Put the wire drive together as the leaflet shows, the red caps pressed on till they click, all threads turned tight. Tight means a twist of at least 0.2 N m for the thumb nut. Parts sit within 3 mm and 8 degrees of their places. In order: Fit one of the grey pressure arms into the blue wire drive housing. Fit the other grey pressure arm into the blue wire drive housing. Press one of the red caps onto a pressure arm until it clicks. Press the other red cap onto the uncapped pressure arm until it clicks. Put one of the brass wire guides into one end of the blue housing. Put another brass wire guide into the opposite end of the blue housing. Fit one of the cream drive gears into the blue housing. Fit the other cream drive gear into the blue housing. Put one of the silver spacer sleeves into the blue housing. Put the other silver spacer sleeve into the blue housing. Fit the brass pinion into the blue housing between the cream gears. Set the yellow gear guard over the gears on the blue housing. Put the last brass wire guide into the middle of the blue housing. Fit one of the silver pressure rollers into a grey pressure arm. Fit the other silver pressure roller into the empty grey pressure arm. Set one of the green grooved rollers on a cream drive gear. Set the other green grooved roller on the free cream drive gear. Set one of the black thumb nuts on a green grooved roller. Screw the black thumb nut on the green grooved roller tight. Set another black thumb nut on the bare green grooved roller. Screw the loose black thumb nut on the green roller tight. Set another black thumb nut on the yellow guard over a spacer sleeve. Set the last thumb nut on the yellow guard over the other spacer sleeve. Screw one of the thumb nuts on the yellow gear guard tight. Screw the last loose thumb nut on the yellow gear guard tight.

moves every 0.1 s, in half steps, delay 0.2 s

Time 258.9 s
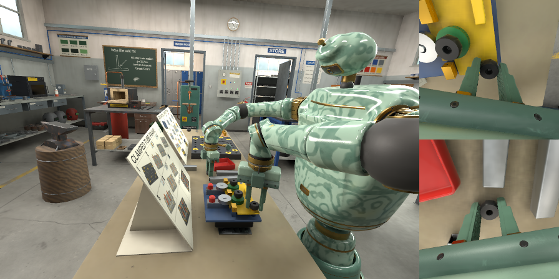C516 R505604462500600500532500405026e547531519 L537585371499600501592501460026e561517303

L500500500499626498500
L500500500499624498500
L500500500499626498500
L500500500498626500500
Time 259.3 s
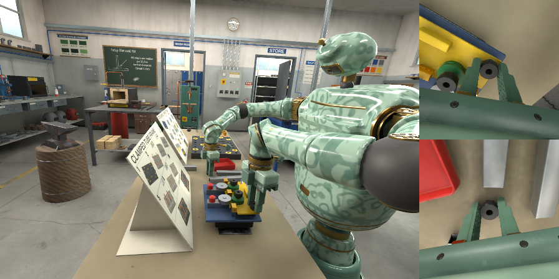C516 R505604462500600500532500405026e547531519 L537585371500600501527501404026e562523303

L500500500498626500500
L500500500498624500500
L500502502498624500500
L500502502499624498500
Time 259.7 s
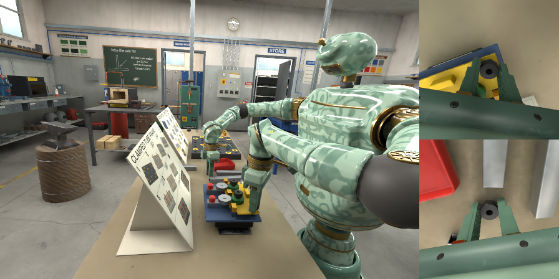C516 R505604462500600500532500405026e547531519 L537585371500600501441500419026e562529303

L501502502499608498510e502534507
L501502502500524500509
L502500500500436500500
L500498500500386502500
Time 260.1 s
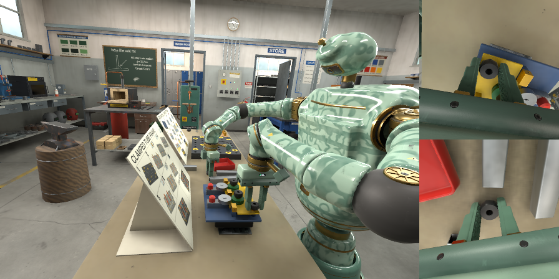C516 R505604462500600500532500405026e547531519 L537585371500600500400500491036e563535304

L500498500500374502500
L502498500501374502500
L502498500501376502500
L500500500500376502500
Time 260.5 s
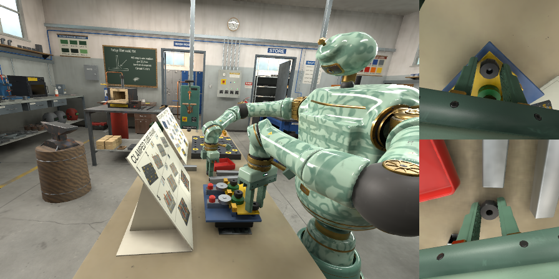C516 R505604462500600500532500405026e547531519 L537585371500600500418500442035e562531303

L500500500500376502500
L500498500500374502500
L502498500500374502500
L500498500500376502500
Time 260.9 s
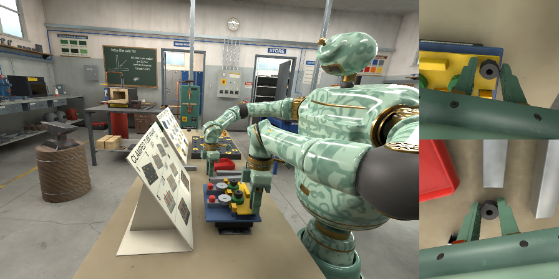C516 R505604462500600500532500405026e547531519 L537585371500600500504500400035e561525303

L500498500501376502500
L500498500501374502500
L502498499500376500500
L502498500500376500500
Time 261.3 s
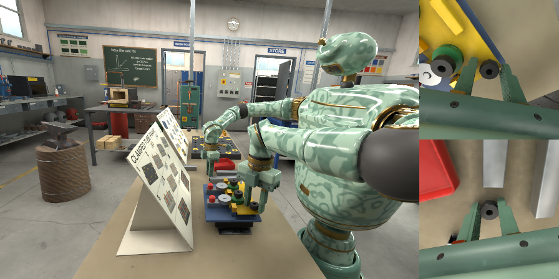C516 R505604462500600500532500405026e547531519 L537585371499600500581500441035e561519304

L500498500500374502500
L500500500500376502500
L500500500500376502500
L502498500501376502500
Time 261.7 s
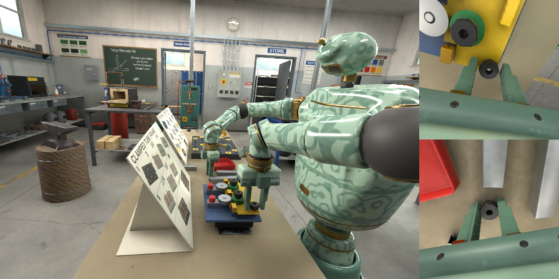C516 R505604462500600500532500405026e547531519 L537585371500600500596500527035e560513305

L502498500501376502500
L500498500500376502500
L500498500500376500500
L500498500500376502500
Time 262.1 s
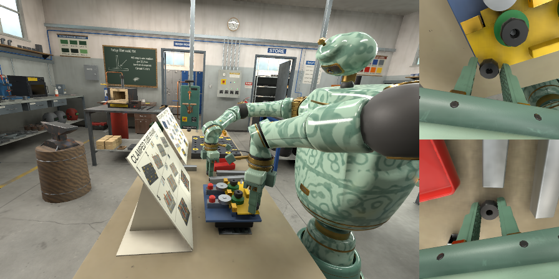C516 R505604462500600500532500405026e547531519 L537585371499600500539500592035e560507306

L502498500500376502500
L502498500501374502500
L500498500501384502500
L500500500500426500500
